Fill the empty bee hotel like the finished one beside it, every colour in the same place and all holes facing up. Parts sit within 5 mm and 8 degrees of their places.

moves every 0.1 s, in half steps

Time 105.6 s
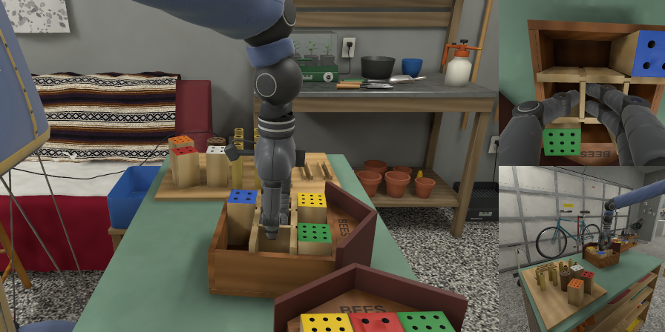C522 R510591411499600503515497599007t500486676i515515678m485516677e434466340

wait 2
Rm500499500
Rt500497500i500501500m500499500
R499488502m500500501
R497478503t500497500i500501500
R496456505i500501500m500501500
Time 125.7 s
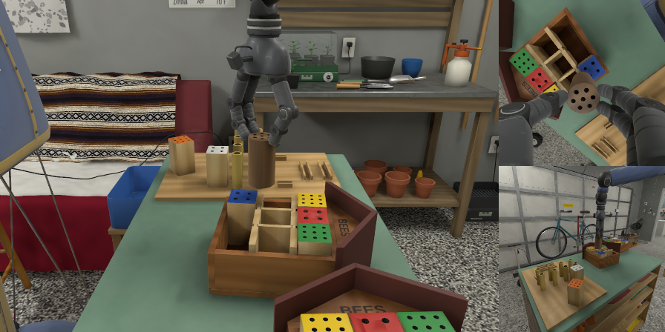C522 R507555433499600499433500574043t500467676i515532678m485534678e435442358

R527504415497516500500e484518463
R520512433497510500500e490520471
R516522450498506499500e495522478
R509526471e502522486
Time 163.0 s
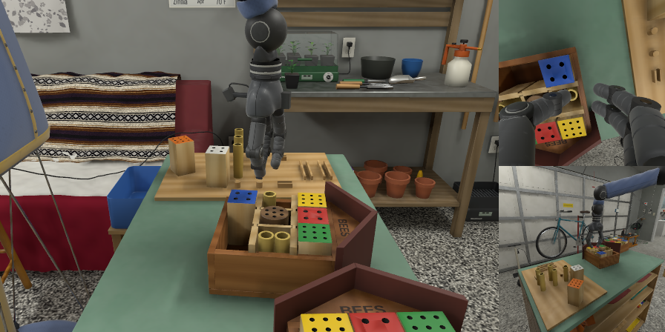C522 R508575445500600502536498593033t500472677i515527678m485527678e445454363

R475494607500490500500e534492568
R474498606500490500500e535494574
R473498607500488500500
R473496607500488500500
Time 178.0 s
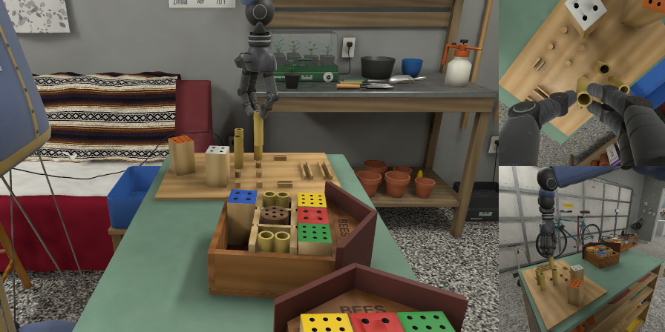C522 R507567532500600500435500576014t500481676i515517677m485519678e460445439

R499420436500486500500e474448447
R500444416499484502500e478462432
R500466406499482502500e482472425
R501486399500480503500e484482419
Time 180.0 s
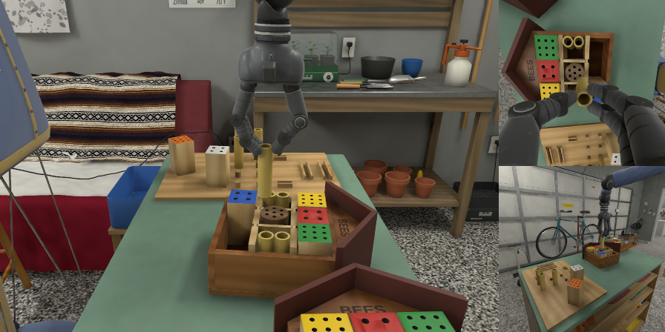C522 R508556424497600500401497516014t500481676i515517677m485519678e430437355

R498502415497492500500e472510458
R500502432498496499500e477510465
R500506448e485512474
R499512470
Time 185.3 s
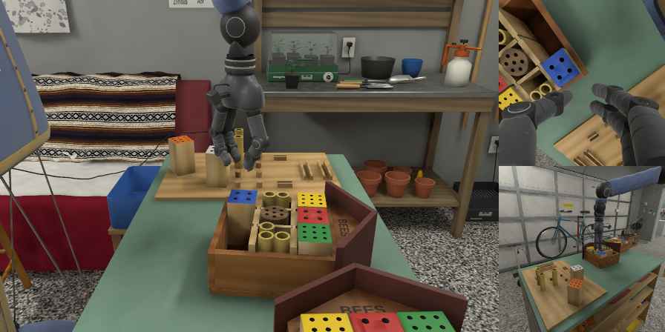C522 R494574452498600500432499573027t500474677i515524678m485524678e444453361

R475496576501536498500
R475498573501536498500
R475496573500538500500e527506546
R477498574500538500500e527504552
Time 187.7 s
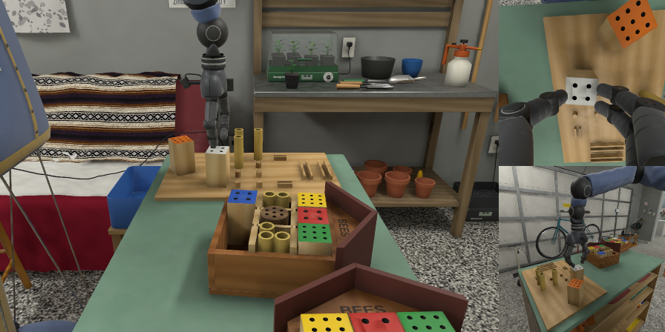C522 R478581508500600500513500599050t500462677i515535678m485535679e464456407

hold
hold
hold
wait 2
R499502502
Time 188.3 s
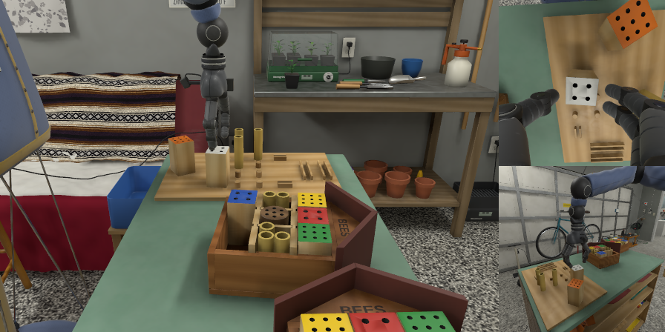C522 R478581508500600500513500599070t500453677i515545678m485545678e464456407

R499510502
R499520502e505512504
R499530504
R499530504
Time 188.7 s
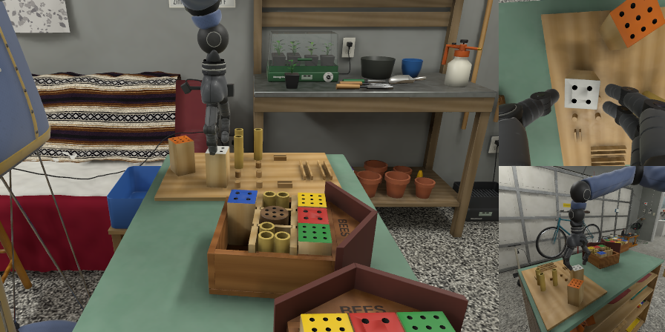C522 R478585508499600499513501599070t500453677i515545678m485545678e465459408

R499524502
R497514500
hold
hold
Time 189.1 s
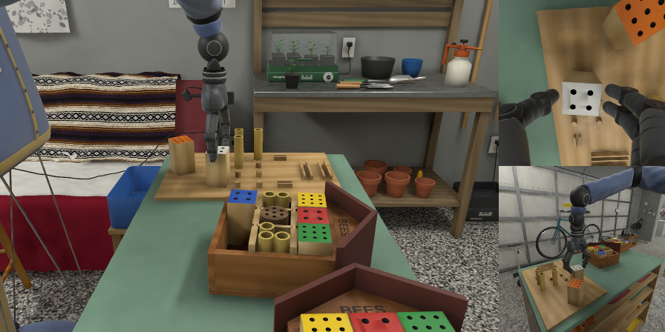C522 R478589508500600500513501599070t500453677i515545678m485545678e466461409

hold
Rt500505500i500495500m500495500
hold
Rt500505500i500495500m500495500
Rt500505500i500495500m500495500
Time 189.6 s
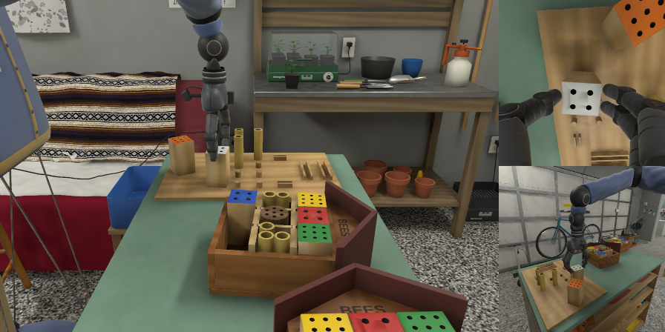C522 R478589508500600500513500599061t500457677i515541678m485541678e466461409

Rt500505500i500495500m500495500
Rt500504499i500498499m500497499
Rt500516496i500489498m500489497
Rt500527492i500480495m500480495
R497492503t500530490i500477494m500477494
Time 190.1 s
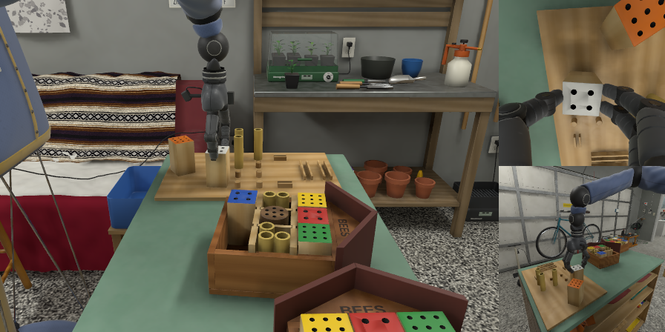C522 R478589508500600500513500599054t500461676i515538678m485538678e466461409

R497480503t500530491i500476494m500476494
R499460502t500528492i500477495
R497438500t500526493i500478495m500478495e485464490
R498418493t500525493i500479495m500479495e477450481
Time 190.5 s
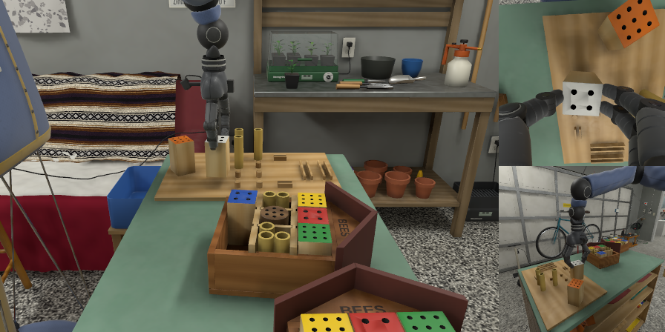C522 R478579508500600500512500599054t500461676i515538678m485538678e464457407

R500402479t500524493i500480495e470444467
R503406456t500524494i500481496m500480496e466450448
R508424431t500523494e463462429
R512448411m500481496e453456422
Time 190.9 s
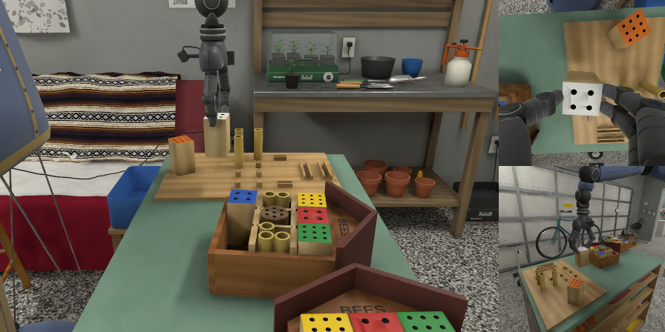C522 R479562496500600500513500599054t500461676i515538678m485538678e456445396

R514470399e448454422
R513486394t500522494i500482496e454474417
R513494394m500482496e461498413
R513496394e462508411
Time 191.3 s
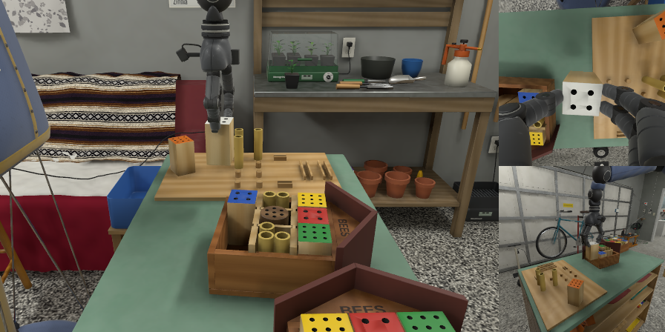C522 R483559473500600500512500599054t500461676i515538678m485538678e445439378

R513498394e460510414
R512496392e459512418
R512496392e457514420
R513496394e455514423
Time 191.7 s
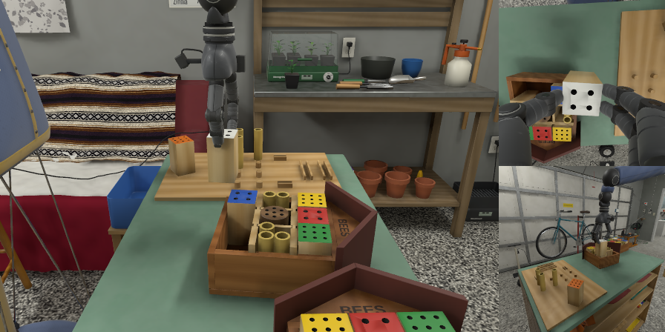C522 R486559448499600500512500599054t500461676i515538678m485538678e436441359

R513498394e454516427
R513498394e454518430
R513494394e452518433
R514496397e454518440
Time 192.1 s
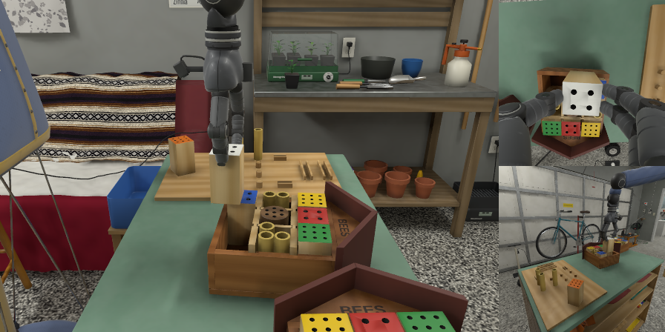C522 R489559424499600500512500599054t500461676i515538678m485538678e425445343

R511498402e457518446
R511500415e465518455
R508502434e474518465
R505508457e487516478
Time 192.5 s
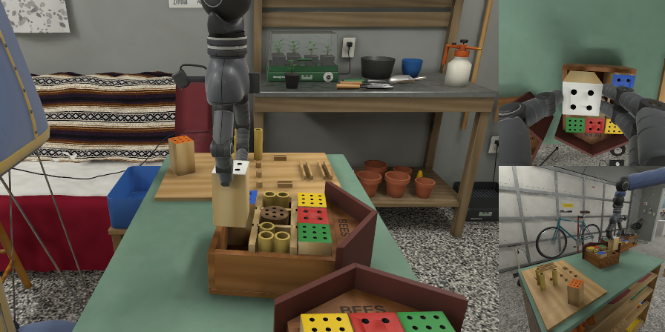C522 R491560408500600500512500599054t500461676i515538678m485538678e416448333

R501516480e497516487
R498514496e504512495
Re503506500
R497496503
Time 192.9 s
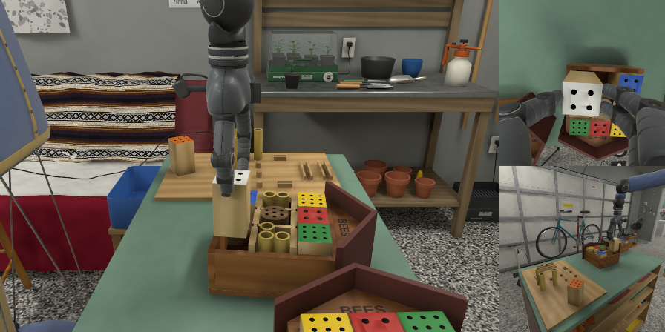C522 R492563405499600500513500599054t500461676i515538678m485538678e416450332

hold
hold
R500502503500498500500
R502510504500496500500
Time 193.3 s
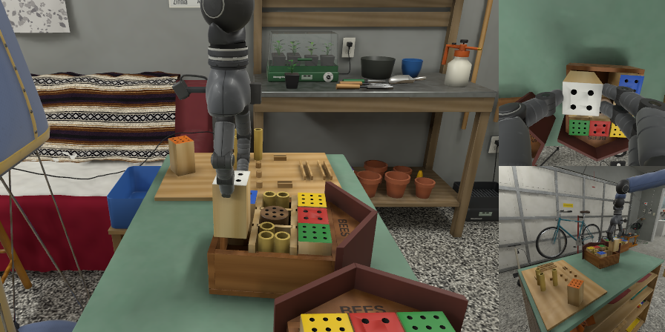C522 R492564405499600500512500599054t500461676i515538678m485538678e416450332

R499512504
R497510503
R499512504
R502514504
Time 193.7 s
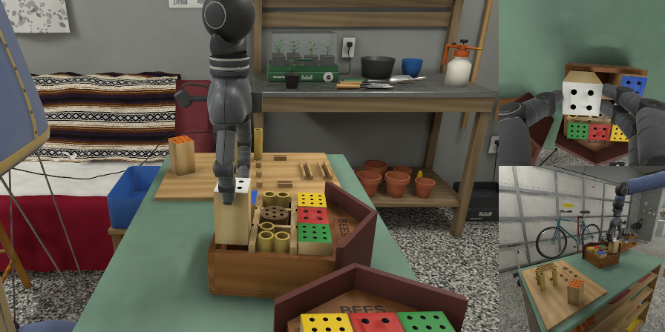C522 R492568406499600500511500599054t500461676i515538678m485538678e417452332

R502516504
R500516503
R499522502e505512497
R497530500501500498500e505518494
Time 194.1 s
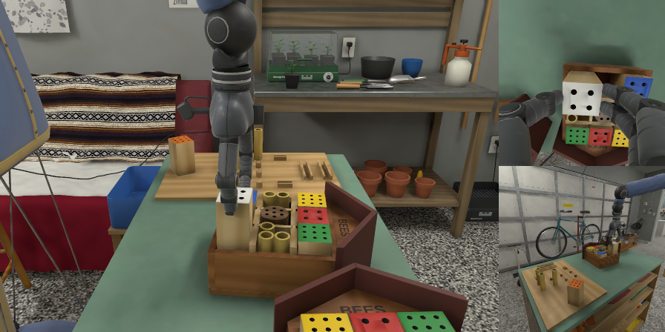C522 R493572406499600500511500599054t500461676i515538678m485538678e419454332

R494540500e506526492
R496548499e508530491
R496548499e511530493
R497542500e511526496
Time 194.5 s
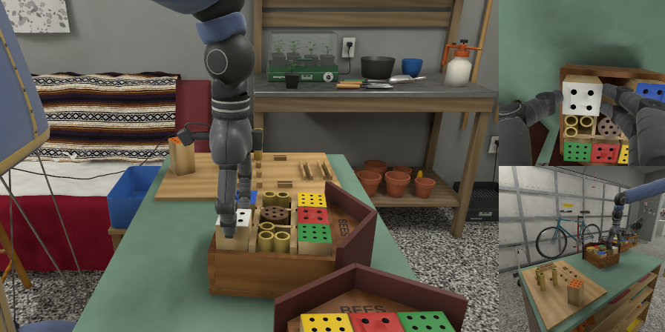C522 R492584405500600500511500599054t500461676i515538678m485538678e421459331

R497530503e508522496
R497520503e505516497
R497508503
hold
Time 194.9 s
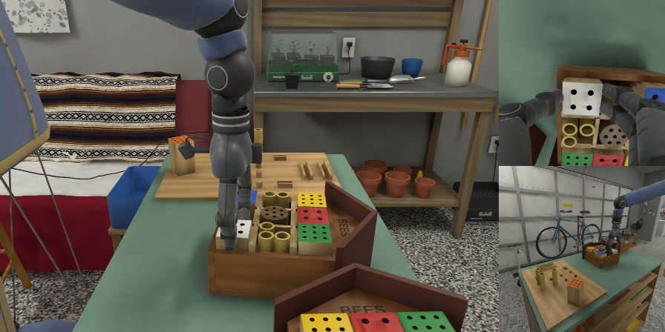C522 R492588405500600500511500599054t500461676i515538678m485538678e423462331

hold
R499496502t500517496i500486497m500486497
Rt500506499i500495499m500495499
Rt500499500i500501500m500501500
Rt500498500i500502500m500502500
Rt500497500i500503500m500503500
Rt500496500i500504500m500504500
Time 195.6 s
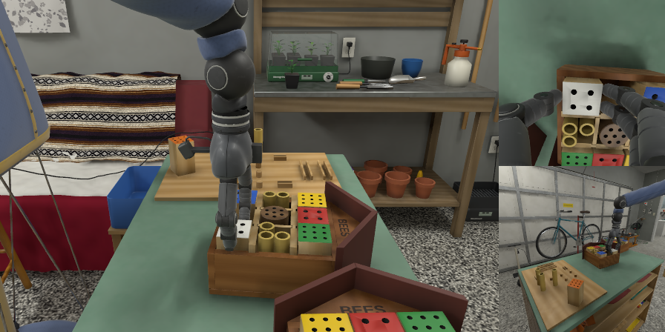C522 R492588405500600500511500599061t500458676i515541678m485541678e423462331

Rt500494500i500506500m500506500
Rt500496500i500504500
Rm500503500
hold
R497496503
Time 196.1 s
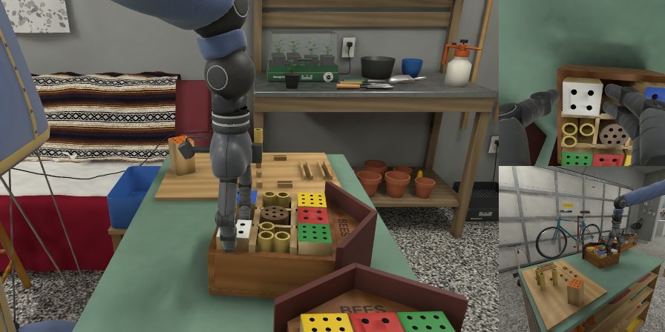C522 R492588405500600500511500599070t500453676i515545678m485546678e423462331

R497488503
R497476503
R496456507
R492442516
